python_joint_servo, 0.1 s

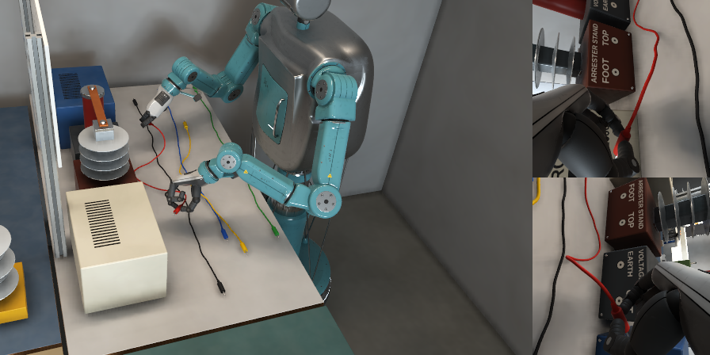R joints 22 14 -23 122 6 -85 -26, 498 -163 96, 35 -37 -86, 70 72 -2, 2, tips 18 34 106, 18 57 108, 6 45 63. L joints 20 36 -19 118 26 -70 -25, 510 261 79, 37 35 -86, -67 74 1, 2, tips 18 -34 106, 19 -57 108, 6 -45 63. Torso joints 304. Base. Camera 874 1423 1158, -38 -70 -61, -92 38 13
right.servo_j([0.381, 0.246, -0.410, 2.126, 0.112, -1.477, -0.458])
right.gripper.move(0.002)
right.move_thumb(0.018, 0.034, 0.106)
right.move_index(0.018, 0.057, 0.108)
right.move_middle(0.006, 0.045, 0.063)
left.servo_j([0.349, 0.620, -0.331, 2.066, 0.449, -1.220, -0.439])
left.gripper.move(0.002)
left.move_thumb(0.018, -0.034, 0.106)
left.move_index(0.019, -0.057, 0.108)
left.move_middle(0.006, -0.045, 0.063)
torso.move(0.304)
base.move(0.000, 0.000, 0.000)

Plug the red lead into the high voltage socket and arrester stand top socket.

right.servo_j([0.445, 0.214, -0.503, 2.086, 0.178, -1.459, -0.504])
right.gripper.move(0.000)
right.move_thumb(0.017, 0.036, 0.105)
right.move_index(0.019, 0.054, 0.106)
right.move_middle(0.006, 0.044, 0.064)
left.servo_j([0.386, 0.701, -0.318, 2.080, 0.661, -1.201, -0.566])
left.gripper.move(0.000)
left.move_thumb(0.018, -0.038, 0.104)
left.move_index(0.020, -0.052, 0.104)
